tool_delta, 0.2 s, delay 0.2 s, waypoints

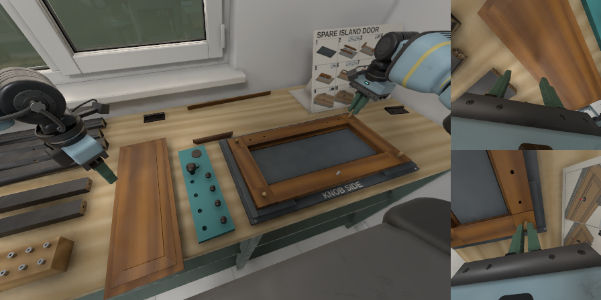R 476 371 526, 1 100 0, -29 0 96, 9. L -303 350 238, 0 100 0, 83 0 -56, 60. Base. Head -17 49. Camera 441, 0 75 66, 100 0 0

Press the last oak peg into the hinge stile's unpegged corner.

R500500505500501499491 L500500500500500500500 B500500500 E501500
